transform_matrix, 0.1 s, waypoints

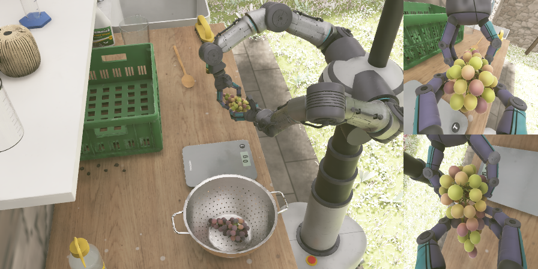R 378 -72 153, -33 31 -89, 89 40 -19, 36, tips 0 -28 96, 8 22 97, -8 17 97. L 358 -42 150, 40 -84 -38, -89 -46 7, 51, tips 0 33 96, 8 -29 97, -8 -30 97. Camera 559 908 1027, -6 -70 -71, -99 12 -4
right matrix: -0.300 0.894 -0.332 0.378 0.861 0.403 0.309 -0.072 0.410 -0.194 -0.891 0.153; gripper: 0.036; thumb: 0.000 -0.028 0.096; index: 0.008 0.022 0.097; middle: -0.008 0.017 0.097
left matrix: 0.231 -0.887 0.400 0.358 -0.305 -0.456 -0.836 -0.042 0.924 0.071 -0.376 0.150; gripper: 0.051; thumb: 0.000 0.033 0.096; index: 0.008 -0.029 0.097; middle: -0.008 -0.030 0.097

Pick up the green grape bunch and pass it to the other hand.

right matrix: -0.299 0.895 -0.332 0.378 0.862 0.403 0.309 -0.071 0.410 -0.193 -0.891 0.153; gripper: 0.033; thumb: 0.000 -0.029 0.096; index: 0.008 0.023 0.097; middle: -0.008 0.017 0.098
left matrix: 0.232 -0.887 0.400 0.358 -0.305 -0.457 -0.836 -0.042 0.924 0.072 -0.376 0.150; gripper: 0.037; thumb: 0.000 0.024 0.096; index: 0.008 -0.021 0.096; middle: -0.008 -0.023 0.097
